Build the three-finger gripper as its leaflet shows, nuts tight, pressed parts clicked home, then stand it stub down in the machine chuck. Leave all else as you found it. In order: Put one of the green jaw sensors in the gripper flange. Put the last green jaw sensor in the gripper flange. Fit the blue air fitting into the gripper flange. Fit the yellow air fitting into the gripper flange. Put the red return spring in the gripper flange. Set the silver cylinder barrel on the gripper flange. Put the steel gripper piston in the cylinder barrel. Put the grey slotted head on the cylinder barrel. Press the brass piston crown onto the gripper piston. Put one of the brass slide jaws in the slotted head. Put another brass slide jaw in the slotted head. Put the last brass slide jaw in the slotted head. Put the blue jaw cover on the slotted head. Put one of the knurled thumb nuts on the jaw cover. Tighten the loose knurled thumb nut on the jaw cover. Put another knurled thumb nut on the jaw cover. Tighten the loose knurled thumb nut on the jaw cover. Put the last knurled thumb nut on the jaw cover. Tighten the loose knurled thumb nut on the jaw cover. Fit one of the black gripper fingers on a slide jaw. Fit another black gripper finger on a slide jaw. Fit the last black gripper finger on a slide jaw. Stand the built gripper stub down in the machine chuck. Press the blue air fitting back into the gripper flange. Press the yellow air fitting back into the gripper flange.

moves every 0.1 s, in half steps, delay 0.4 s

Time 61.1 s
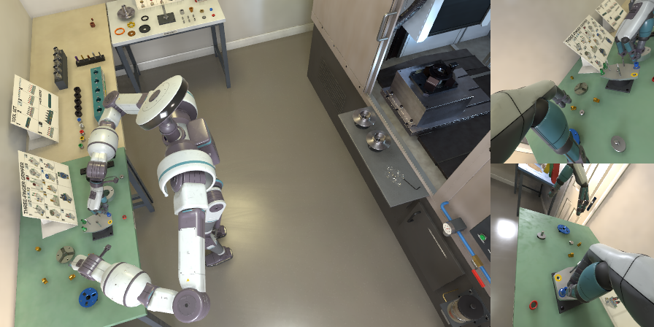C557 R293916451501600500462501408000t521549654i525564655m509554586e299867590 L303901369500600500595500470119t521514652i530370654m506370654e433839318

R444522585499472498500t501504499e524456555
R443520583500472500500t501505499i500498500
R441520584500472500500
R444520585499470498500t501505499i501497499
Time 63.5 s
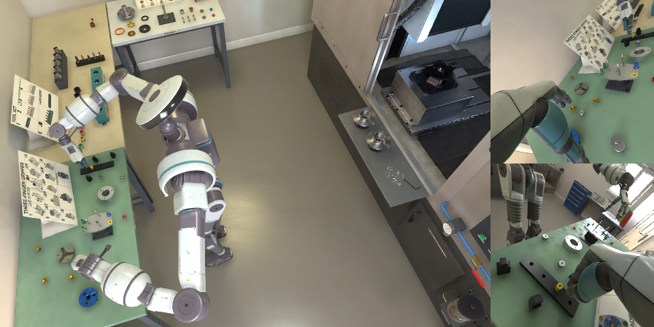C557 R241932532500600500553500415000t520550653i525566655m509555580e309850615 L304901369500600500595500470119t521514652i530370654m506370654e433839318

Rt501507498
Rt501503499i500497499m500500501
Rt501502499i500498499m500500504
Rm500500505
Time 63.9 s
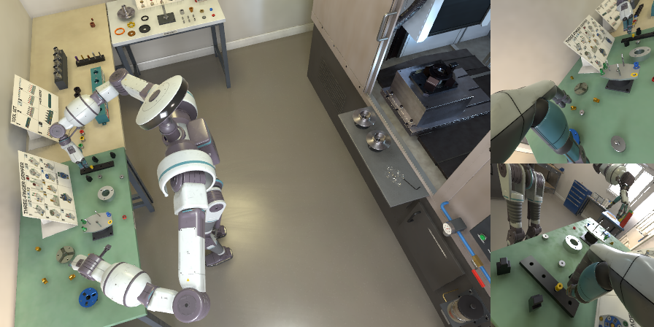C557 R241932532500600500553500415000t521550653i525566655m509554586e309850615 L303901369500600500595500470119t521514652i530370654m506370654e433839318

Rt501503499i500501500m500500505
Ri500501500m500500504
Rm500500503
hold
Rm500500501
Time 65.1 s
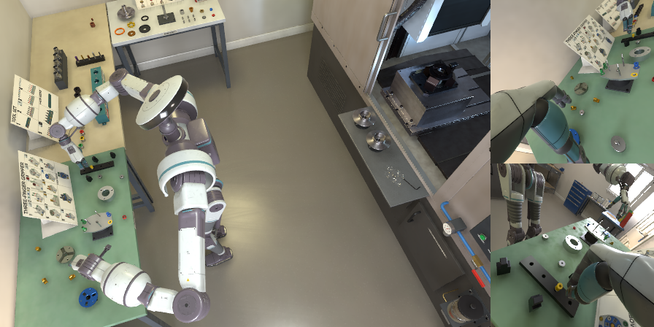C557 R241932532500600500553500415000t520548654i525563655m509555592e309850615 L303901369500600500595500470119t521514652i530370654m506370654e433839318

R516526509t501486499i498520500
R510524504
R505524502
R500516500
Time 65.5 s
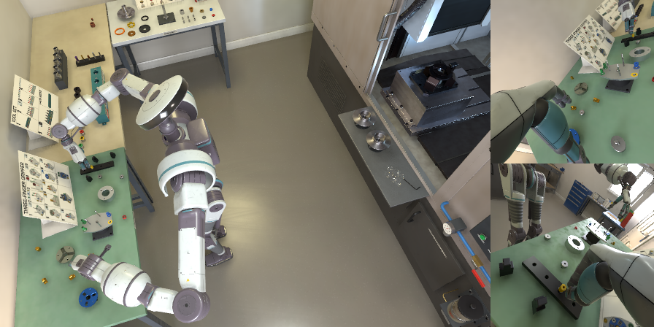C557 R243934533500600500553500415000t521543654i525569656m509554593e310850616 L303902369500600500595500470119t521514652i530370654m506370654e433839318

hold
hold
hold
Rt500501500i500496499
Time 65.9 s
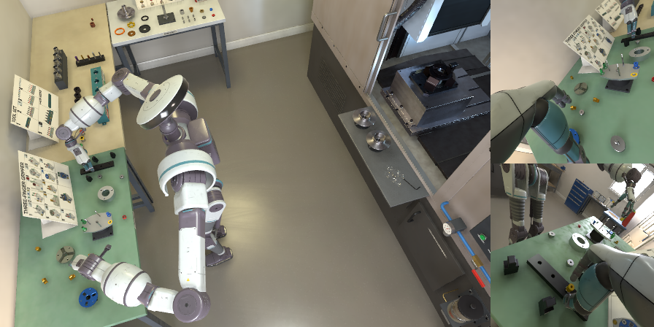C557 R245939534499600500553501415018t522532653i523585655m509555593e312851617 L304902369500600500595500470119t521514652i530370654m506370654e433839318

Rt499504501i500493500
Ri500494500
Rt500504500i501495500
Rt500506500i501494500
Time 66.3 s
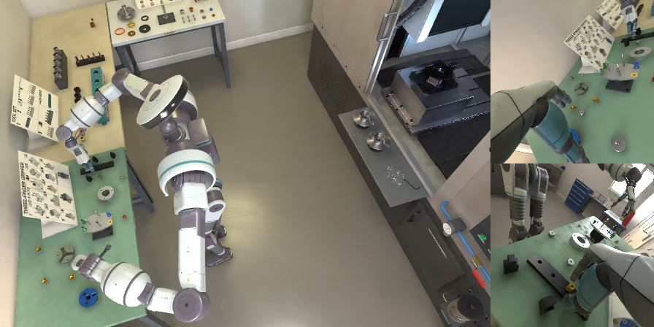C557 R245940534499600500553501415018t522531653i523585655m509555593e312851617 L304901369500600500595500470119t521514652i530370654m506370654e433839318

Rt500506500i500494500
Rt500505500i500495500
Rt500506500i501494500
Rt500506500i501494500
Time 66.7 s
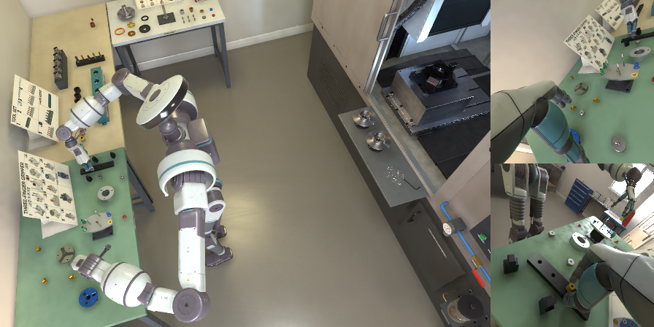C557 R245940534499600500553501415011t521536654i524578655m509555593e312851617 L303902369500600500595500470119t521514652i530370654m506370654e433839318

Rt500502499i500497499
Rt501505498i501494498m500500498
Rt501508497i501493497m500499496
hold
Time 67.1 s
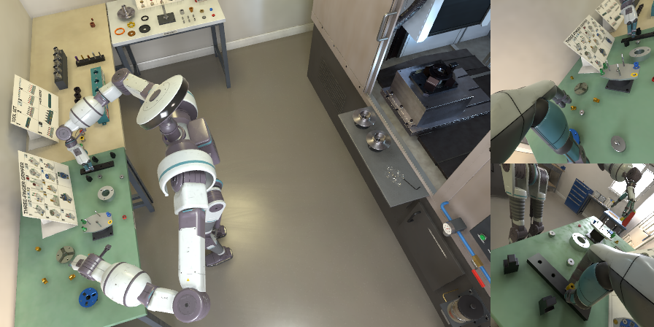C557 R245940534499600500553501415002t521541654i524572656m509555593e312851617 L304901369500600500595500470119t521514652i530370654m506370654e433839318

R500496500t501508498i502492497m500500496
R500490500m500500496
R500474500i501491498m500500496
R502458495m500500496
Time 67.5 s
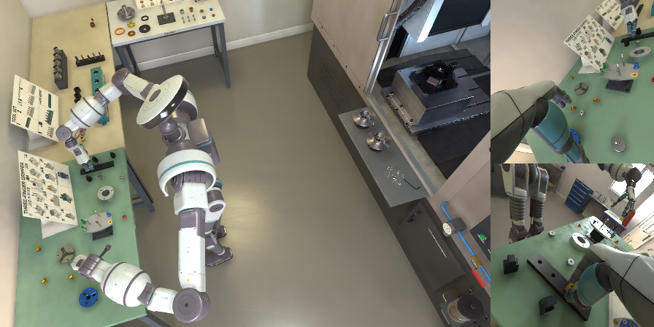C557 R245940534499600500553501415000t521542653i524572655m509554590e312851617 L304902369500600500595500470119t521514652i530370654m506370654e433839318

R514436475500498500500
R526424453499496498500m500500496
R539434430501492497500e484482493
R546456417501488497500m500500497e477490481
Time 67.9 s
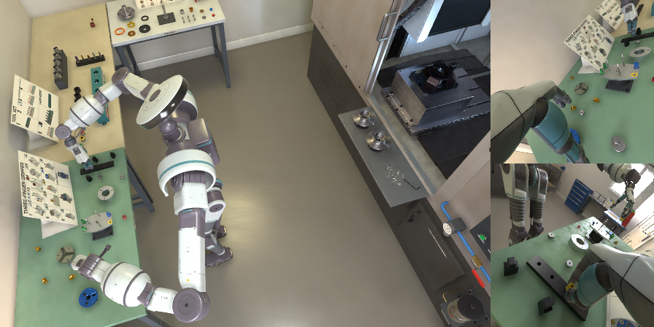C557 R245936534499600500553501415000t521542653i524571655m509554585e312850617 L303902369500600500595500470119t521514652i530370654m506370654e433839318

R551470406500486500500m500501498e474502472
R550470404498486501500e474508467
R553476406499486498500e469510461
R553474406499486498500e467510455
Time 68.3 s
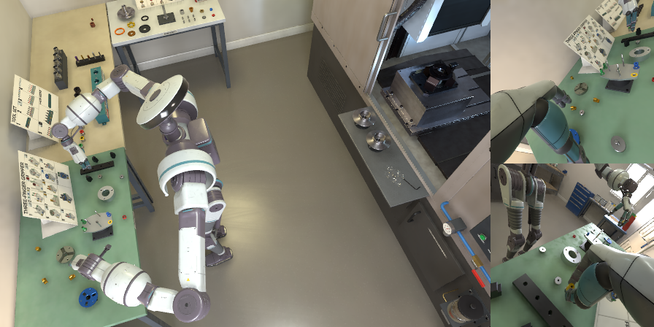C557 R252923523500600501556501417000t521542653i524571656m509554581e311846618 L304902369500600500595500470119t521514652i530370654m506370654e433839318

R553472406499486498500e466510453
R553474406499486498500e467512449
R553476406499486498500e464512443
R550472404497488499500e465510439
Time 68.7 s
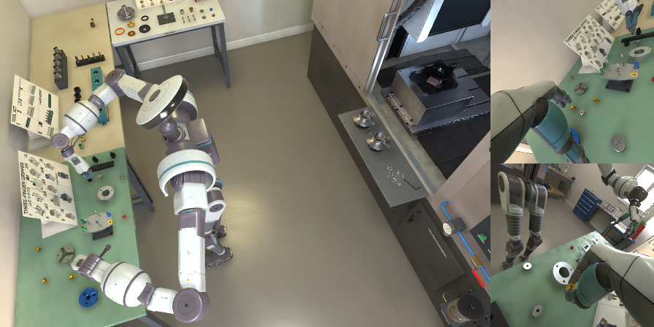C557 R262917503499600501564501423001t521542653i524571656m509555580e305847611 L304902369500600500595500470119t521514652i530370654m506370654e433839318

R553476406499488498500e464510432
R553476406500486500500e463510429
R553474406498486501500e463508424
R553476406499486498500e465508419
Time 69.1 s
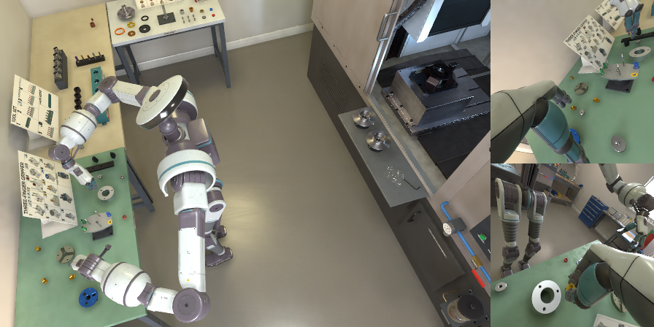C557 R273911483500600501572501430001t521542653i524571656m509555580e297849600 L303901369500600499595500470119t521514652i530370654m506370654e433839318

R553476406499486498500e469506413
R553484406498486501500e473508412
R549518413498490501500e482520419
R542550427499492498500
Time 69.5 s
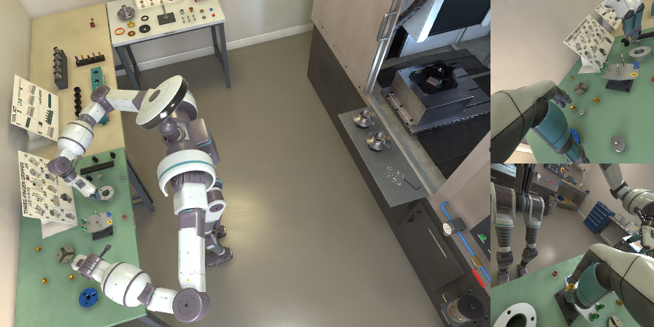C557 R284906463500600501578501438001t521542653i524571656m509555580e290851585 L304902369500600499595499470119t521514652i530370654m506370654e433839318

R525566455
R511570480
R503560497
R501540502
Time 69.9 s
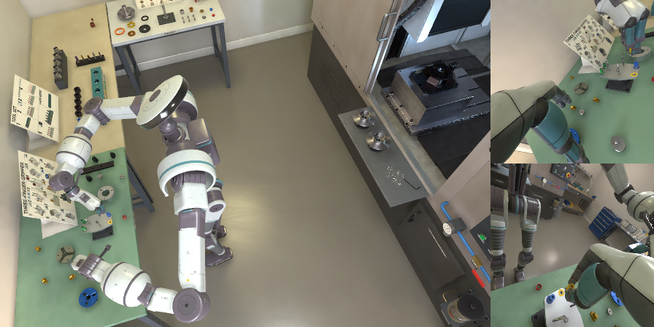C557 R295907444500600501583501445001t521542653i524571656m509555580e284853566 L304902369500600500595499470119t521514652i530370654m506370654e433839318

R498518501
hold
R502502499
hold
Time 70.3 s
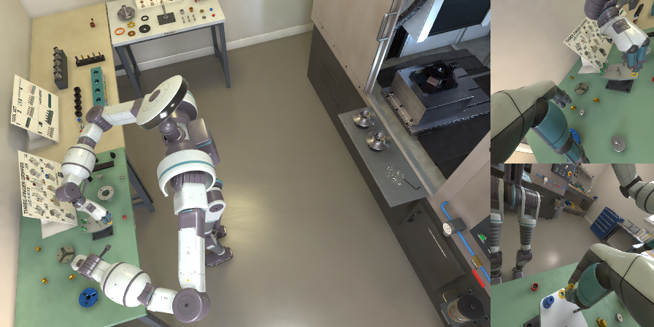C557 R297920439501600501584500446001t521542653i524571656m509555580e285861560 L303902369500600500595500470119t521514652i530370654m506370654e433839318

hold
R499500503499500503500
R500504504
R499506503501500502500
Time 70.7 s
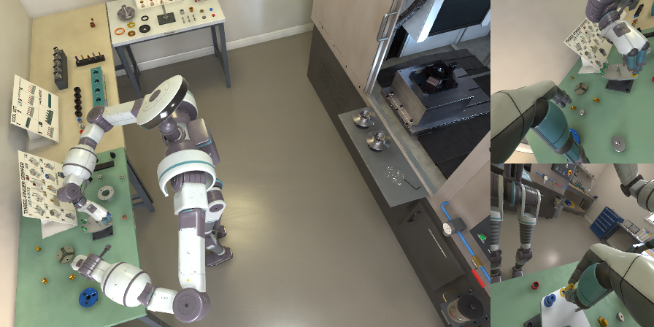C557 R297921439501600500584500446001t521542653i524571656m509555580e286862560 L304901369500600500595500470119t521514652i530370654m506370654e433839318

R500508500e498496501
R500508500
R500508500
R500508500
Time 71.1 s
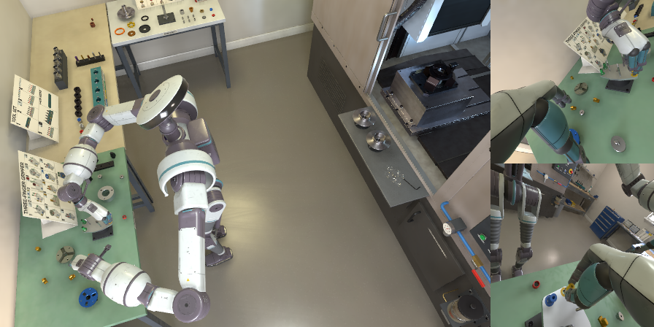C557 R297922440499600500584500446001t521542653i524571656m509555580e286862561 L303901369500600500595500470119t521514652i530370654m506370654e433839318

R500506500
R500508500
R500508500
R500506500
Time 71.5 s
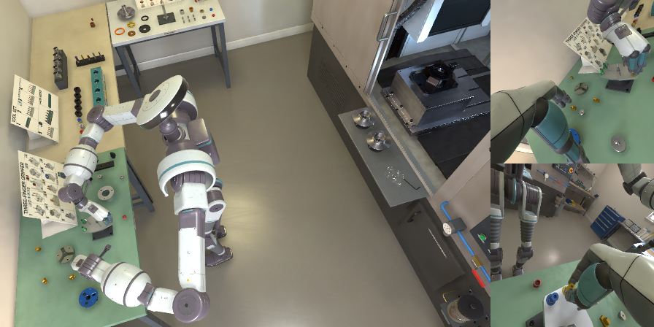C557 R297923440499600500584501446001t521542653i524571656m509555580e286862561 L303902369500600500595500470119t521514652i530370654m506370654e433839318

R500506500
R500508500
R500508500
hold
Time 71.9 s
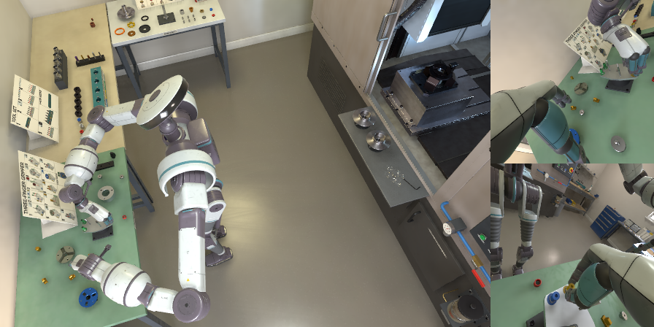C557 R297925440499600500584501446001t521542653i524571656m509555580e286863560 L304902369500600500595500470119t521514652i530370654m506370654e433839318

R500500500
hold
hold
hold
hold
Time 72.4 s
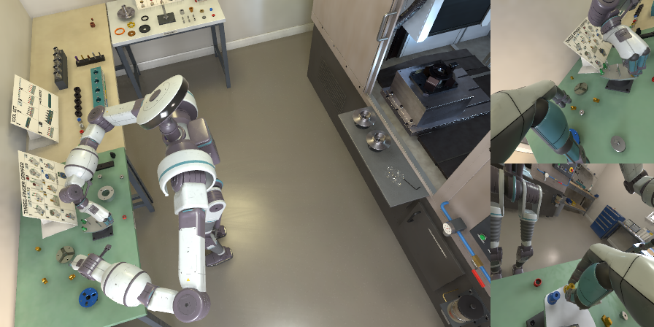C557 R297925440499600500584501446001t521542653i524571655m509555580e286864560 L304901369500600500595500470119t521514652i530370654m506370654e433839318

hold
Rt501504499i501496499
Rt501500500i500499500
Rt500499500i500501500
hold
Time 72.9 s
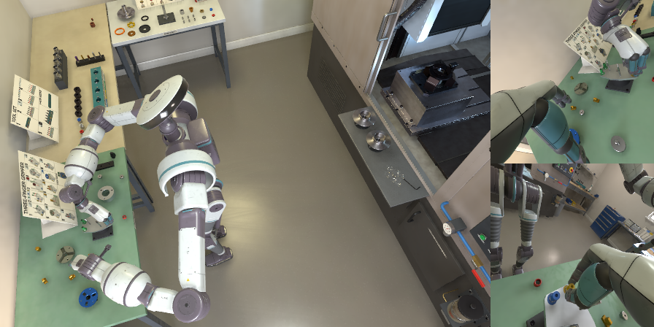C557 R297925440499600500584501446001t521542653i524571655m509555580e286863560 L304901369500600500595500470119t521514652i530370654m506370654e433839318

Rt500499500i500501500
Ri500501500
Rt500495500i499506500m500500501
Rt500494500i499509499m500499506
Rt500496499i499506499m500499505
Rt500499500m500497506
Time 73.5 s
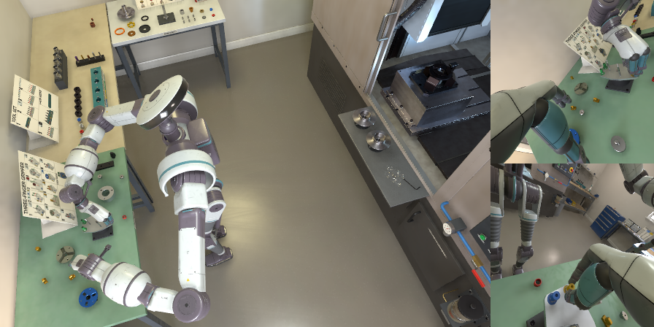C557 R297925440499600500584501446004t521540654i524573656m509555580e286864560 L304902369500600500595500470119t521514652i530370654m506370654e433839318

Rt500502500m499500507
hold
R501488502m500502505
R501468504
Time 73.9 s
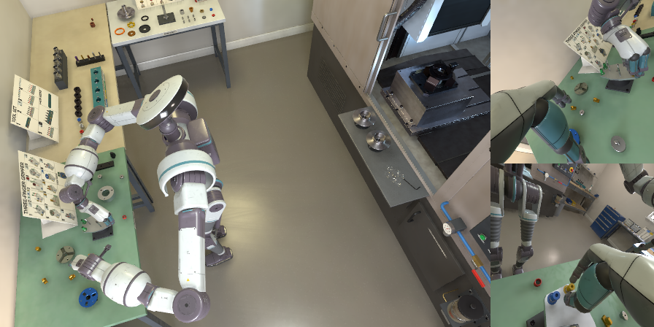C557 R297925440499600500584501446012t521535653i523580655m509554585e286864560 L303901369500600500595500470119t521514652i530370654m506370654e433839318

R504454509500506500500
R509452516500516500500
R511458522499526498500
R512464523499532498500
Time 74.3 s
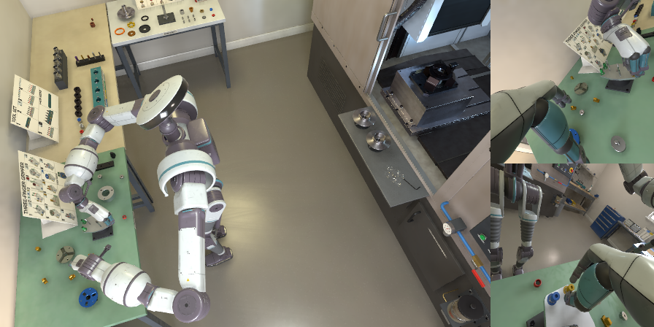C557 R297925440499600500584501446010t521536653i523580655m508554591e286863560 L303902369500600500595500470119t521514652i530370654m506370654e433839318

R512472525499534498500
R513478527499536498500e513484559
R516494528499532498500
R516520530500528500500
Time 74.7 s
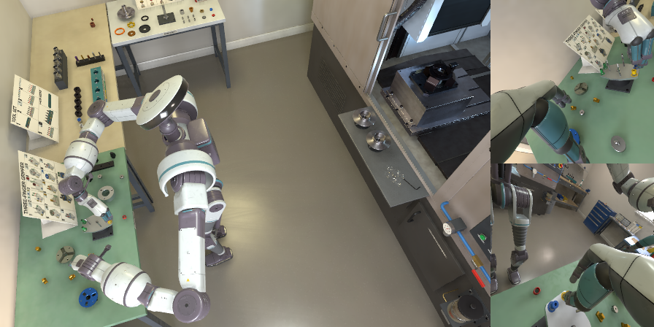C557 R299914443499600500576501435010t521537653i523580655m509554592e286860567 L304901369500600500595500470119t521514652i530370654m506370654e433839318

R512552525500520500500
R506582515
R502592506
R501584502
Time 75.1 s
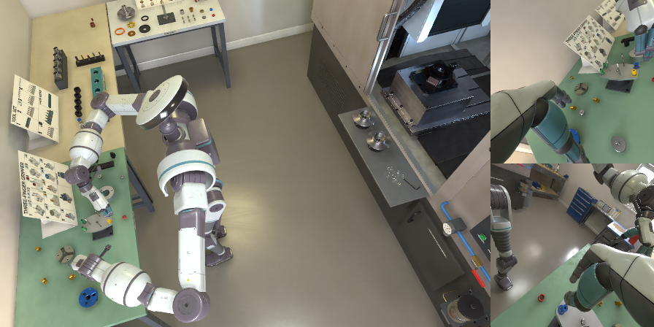C557 R302911448500600500560500420010t521537653i523580655m509554592e289857579 L303901369500600500595500470119t521514652i530370654m506370654e433839318

R500564500e512522497
R500546500e507514497
R500526500e504508499
hold
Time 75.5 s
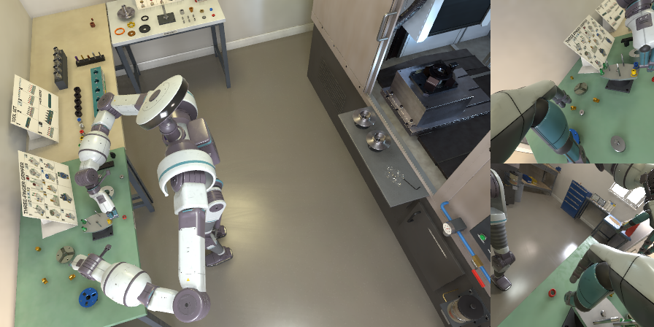C557 R304928452500600500552500415010t521537653i523580655m509554592e294864584 L304902369500600500595500470119t521514652i530370654m506370654e433839318

hold
hold
R500502500
hold
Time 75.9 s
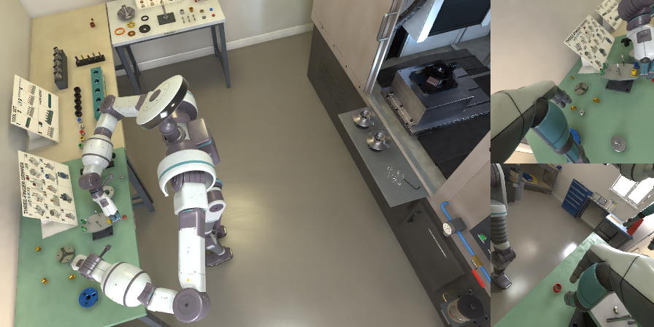C557 R304936452500600500552500415010t521537653i523580655m509554592e296867583 L304902369500600500595500470119t521514652i530370654m506370654e433839318

R500502500
hold
hold
R513510506t500496500i499503500
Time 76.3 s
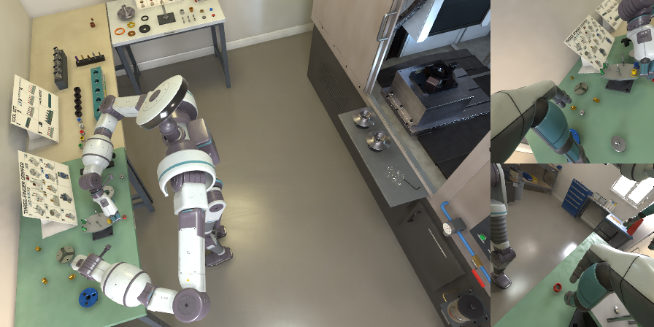C557 R304936452500600500552500415010t521537653i523580655m509554592e296867583 L304901369500600500595500470119t521514652i530370654m506370654e433839318

R525522509t500493500i499507500
R525530509t500493500i499507500
R516528507
R508524503
R503518501
R500508500
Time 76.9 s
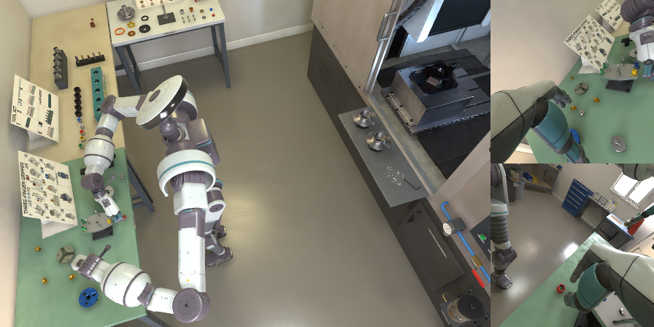C557 R305938453500600500552500415013t521535653i523581655m509555592e297869584 L303901369500600500595500470119t521514652i530370654m506370654e433839318

hold
hold
hold
hold
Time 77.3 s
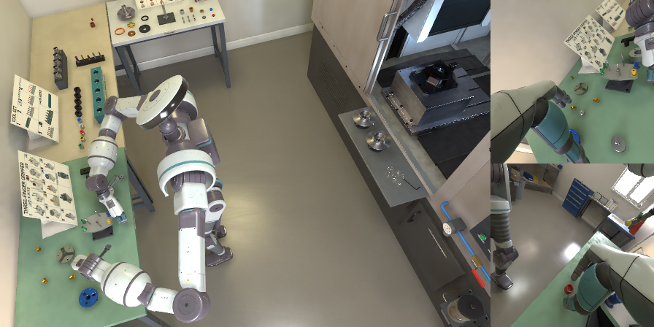C557 R308944454500600500552500415021t521529653i522587655m509555592e299871584 L304901369500600500595500470119t521514652i530370654m506370654e433839318

hold
hold
R500498500
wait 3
Rt500505500i500497500
Rt500507500i500495500
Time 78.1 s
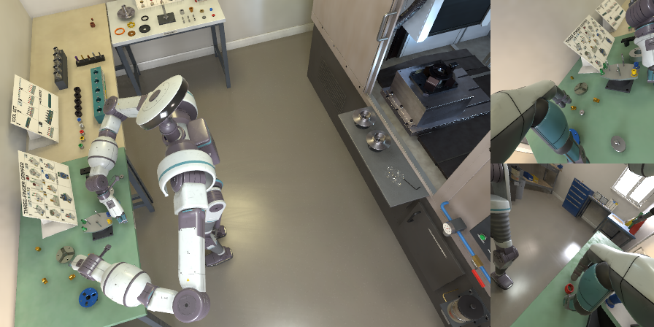C557 R308944454500600500552500415021t521529653i522587655m509555592e299871585 L303902369500600500595500470119t521514652i530370654m506370654e433839318

hold
Rt500505500i500495500
Rt500505500i500495500
Ri500495500
Rt500505500i501495500
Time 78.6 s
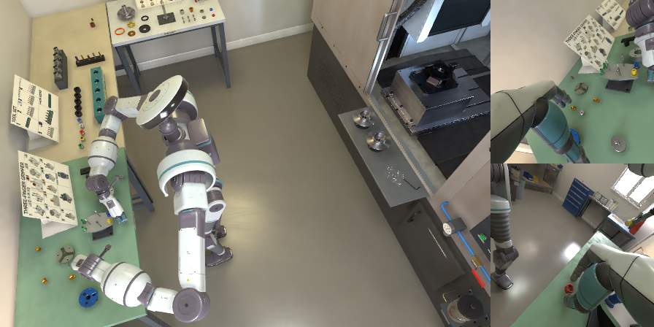C557 R308944454500600500552500415015t521534653i523584655m509555592e299871585 L303901369500600500595500470119t521514652i530370654m506370654e433839318

Rt500505500i501495500
Rt500501499i500498499
Rt501504498i501495498m500500498
Rt501506498i501494498m500499496
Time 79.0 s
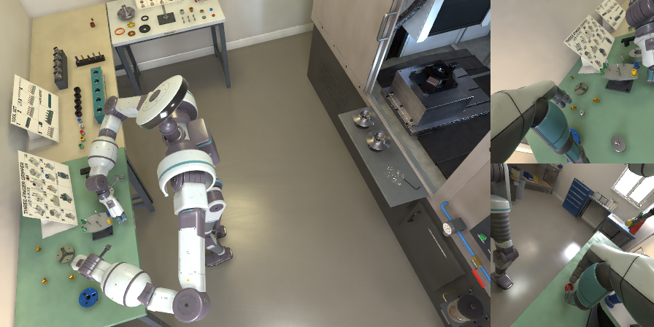C557 R308944454500600500552500415008t521539653i523579655m509555592e299871585 L303901369500600500595500470119t521514652i530370654m506370654e433839318

hold
R500498500m500500496
R500494500m500500496
R498484501m500500496
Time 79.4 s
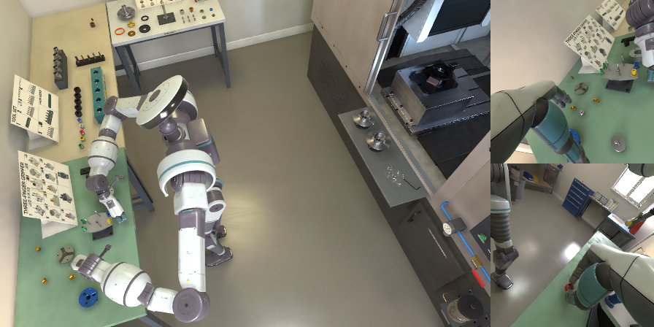C557 R309944454500600500552500415005t521540653i524577655m509555591e299871585 L304902369500600500595500470119t521514652i530370654m506370654e433839318

R500468500
R497442499m500500496
R494414496e482460503
R478404489499504498500e475454497
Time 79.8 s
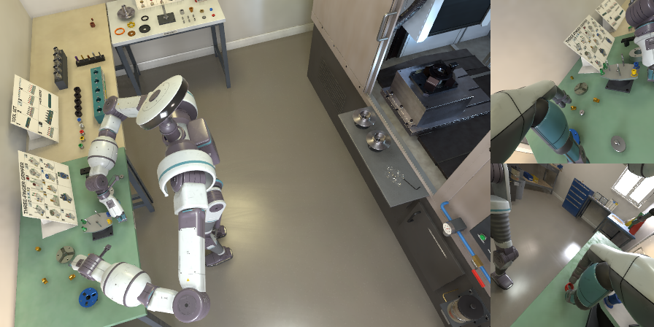C557 R308943454500600500552500415005t521541653i524577655m509554586e299871585 L303901369500600500595500470119t521514652i530370654m506370654e433839318

R456408477499512498500m500501498
R438422469501518497500
R425426463502520499500
R422430462500520500500
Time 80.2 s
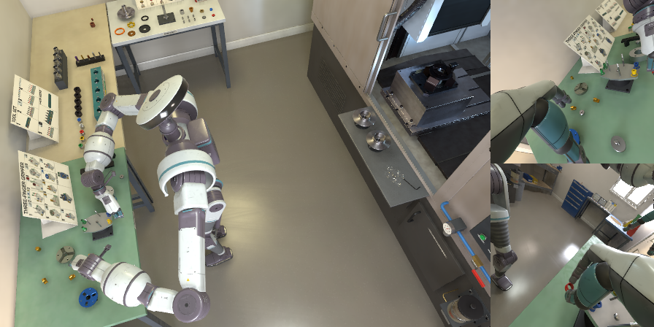C557 R307929453499600500552500415005t521541653i524577655m509554582e296866586 L303901369500600500595500470119t521514652i530370654m506370654e433839318

R422432462500518500500
R431460467500516500500e480478471
R446514474500512500500e490498476
R468560485
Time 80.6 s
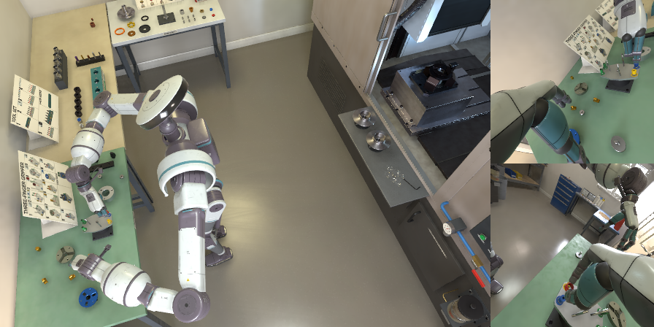C557 R294912447500600500541500409005t521541653i524577655m509555580e291858582 L303901369500600499595500470119t521514652i530370654m506370654e433839318

R487576494
R497568499
R501552502
R503530501
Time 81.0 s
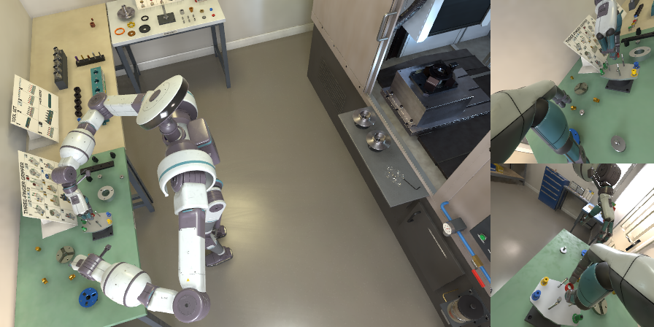C557 R282907441501600500532500405005t521541653i524577655m509555580e287855575 L304901369500600499595500470119t521514652i530370654m506370654e433839318

hold
R500504500
hold
hold
